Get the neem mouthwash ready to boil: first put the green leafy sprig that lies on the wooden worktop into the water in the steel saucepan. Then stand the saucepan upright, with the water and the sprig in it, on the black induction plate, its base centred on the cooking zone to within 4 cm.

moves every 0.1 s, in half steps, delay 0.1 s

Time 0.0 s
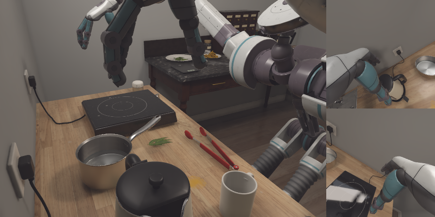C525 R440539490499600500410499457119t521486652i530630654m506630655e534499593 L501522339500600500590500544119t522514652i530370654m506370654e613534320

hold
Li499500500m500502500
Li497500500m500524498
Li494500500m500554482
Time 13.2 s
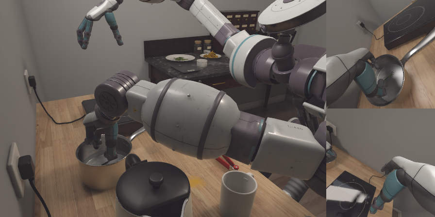C525 R440539490499600500410499457119t521486652i530630654m506630655e533498593 L455601391491599493571502430024t524472634i525410635m509445583e579564332

Lm500500507
Lt499503503i499497503m500500505
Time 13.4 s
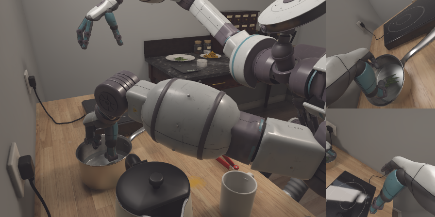C525 R440539490499600500410499457119t521486652i530630654m506630655e533498593 L455601391491599493571502430032t523478637i524405639m509446589e579564332

L500496500t500501501m500500504
L500478500
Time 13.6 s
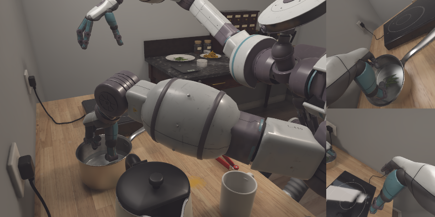C525 R440539490499600500410499457119t521486652i530630654m506630655e533498593 L455601391491599493571502430033t523479638i524405640m509446591e579564332

L501458502
L512438512504500500500e507474497
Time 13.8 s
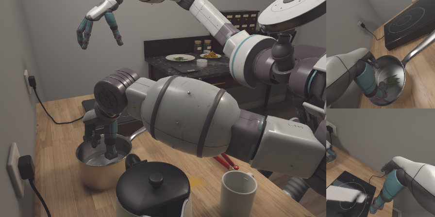C525 R440539490499600500410499457119t521486652i530630654m506630655e533498593 L455598391491599493571502430033t523479638i523405640m509446593e579563332

L525434524510500502500e516476491
L538450534521498509500e539502473
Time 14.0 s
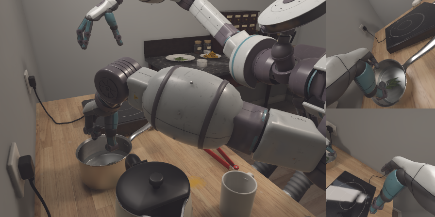C525 R440540490499600500410500457119t521486652i530630654m506630655e533498593 L457591393491599496571504430033t523479638i523405640m509446593e579561332

L548478543531498511500e554532463
L559506547535500511500e561554459
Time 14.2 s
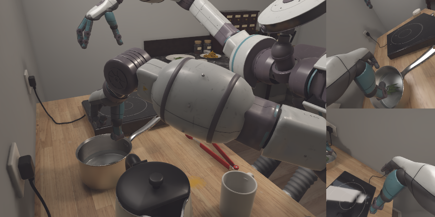C525 R440540491499600500410499457119t521486652i530630654m506630655e534498593 L461586398487599504571512431033t523479638i523405640m509446593e583559330

L559504553538500512500e564554462
L563512558538500512500e562562468
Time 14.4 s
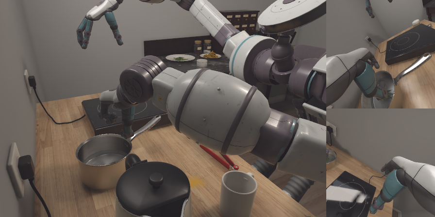C525 R440539490499600500410499457119t521486652i530630654m506630655e534498593 L466586403482597516571524433033t523479638i523405640m509446593e589564326

L562512556535500511500e558562474
L550510547530502509500e548550480
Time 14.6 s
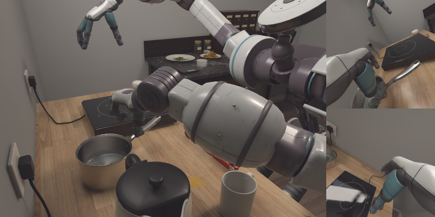C525 R440539490499600500410499457119t521486652i530630654m506630655e533498593 L473587410477593528569536437033t523479638i523405640m509446593e595570322

L535510533522502506500
L518508518514500503500
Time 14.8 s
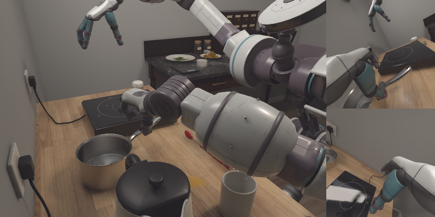C525 R440539490499600500410499457119t521486652i530630654m506630655e533498593 L478588415474589537568544441033t523479638i523405640m509446593e600575320

hold
hold
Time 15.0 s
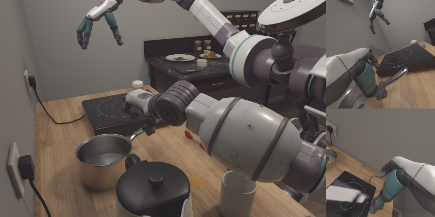C525 R440539490499600500410499457119t521486652i530630654m506630655e533498593 L479589417473588540567547443033t523479638i523405640m509446593e603578319

hold
hold
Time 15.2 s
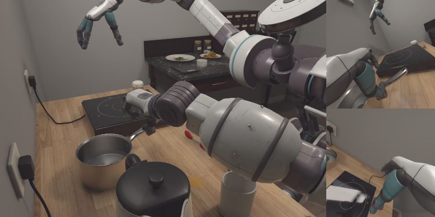C525 R440539490499600500410499457119t521486652i530630654m506630655e533498593 L479588417474588540567547443033t523479638i523405640m509446593e603578319

hold
hold
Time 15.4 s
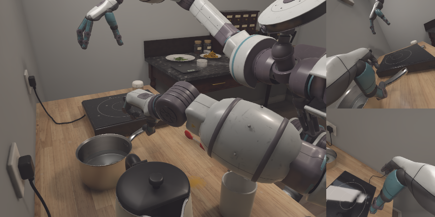C525 R440539490499600500410499457119t521486652i530630654m506630655e533498593 L479589417474588540567547443033t523479638i523405640m509446593e603578319

L498502501
hold
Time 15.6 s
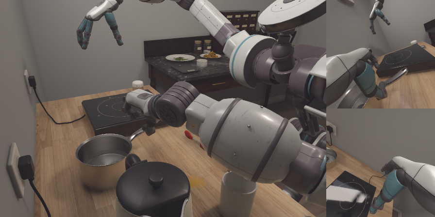C525 R440539490499600500410499457119t521486652i530630654m506630655e533498593 L479589417474588540567547443033t523479638i523405640m509446593e603578319

hold
hold
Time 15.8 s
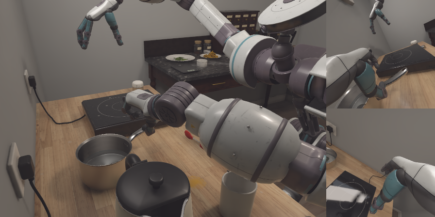C525 R440539490499600500410499457119t521486652i530630654m506630655e533498593 L479589417474588540567547443033t523479638i523405640m509446593e603578319

hold
hold
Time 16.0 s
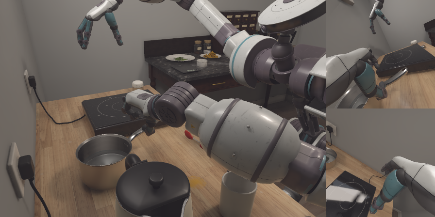C525 R440539490499600500410499457119t521486652i530630654m506630655e533498593 L479589417474588540567547443033t523479638i523405640m509446593e603578319

hold
hold
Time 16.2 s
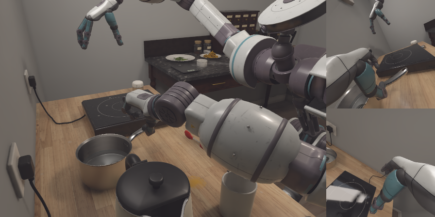C525 R440539490499600500410499457119t521486652i530630654m506630655e533498593 L479589417474588540567547443033t523479638i523405640m509446593e603578319

hold
hold
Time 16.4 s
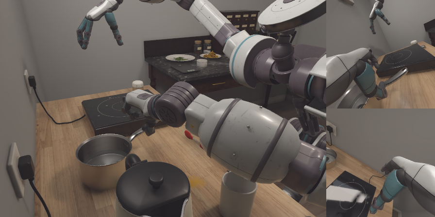C525 R440539490499600500410499457119t521486652i530630654m506630655e533498593 L479589417474588540567547443033t523479638i523405640m509446593e603578319

hold
hold
